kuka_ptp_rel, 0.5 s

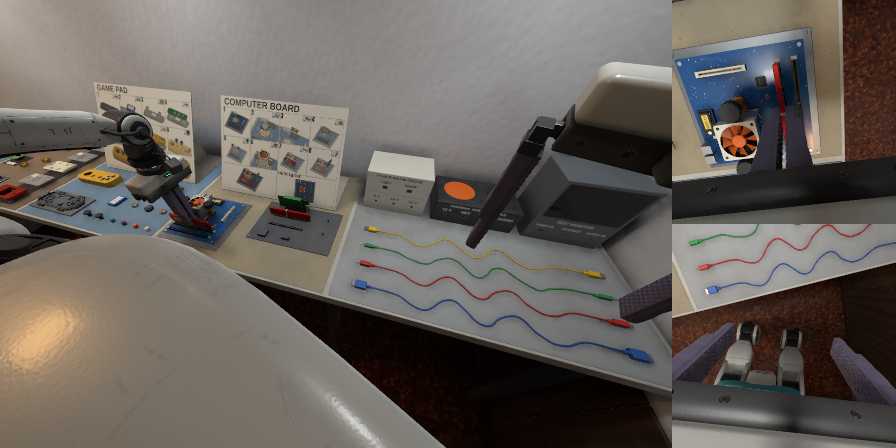R joints 122 21 -90 99 122 -97 80, 370 -46 296, 0 0 -100, 0 -100 0, 128. L joints 55 112 -78 93 -78 69 -88, 232 650 45, 0 0 -100, -93 -37 0, 5. Torso joints 352. Head 38 46. Camera 133 49 496, 54 42 -73, 61 -79 0

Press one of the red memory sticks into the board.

R: PTP_REL {A1 -0.02, A2 -0.20, A3 -0.03, A4 -0.20, A5 -0.01, A6 -0.03, A7 -0.02}
L: PTP_REL {A1 -0.47, A2 -0.77, A3 -1.49, A4 -0.46, A5 0.01, A6 -1.91, A7 -0.10}
L: GRIP(0.0)
